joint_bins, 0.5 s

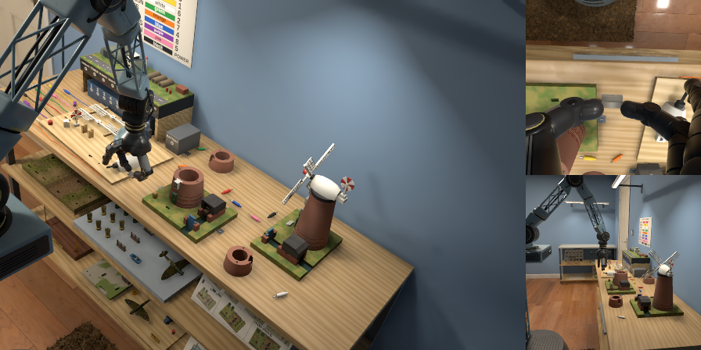R joints 1 36 15 120 -17 25 -61, 602 116 113, 0 3 -100, 4 100 3, 20, tips 0 -24 158, 30 101 173, 0 19 160, -30 100 173. Torso joints 578. Base. Camera -250 -865 1106, 70 41 -58, 60 -78 18

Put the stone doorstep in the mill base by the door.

159 147 124 113 121 126 95 9 128 128 128 128 128 128 128 128 128 128 128 128 128 128 128 128
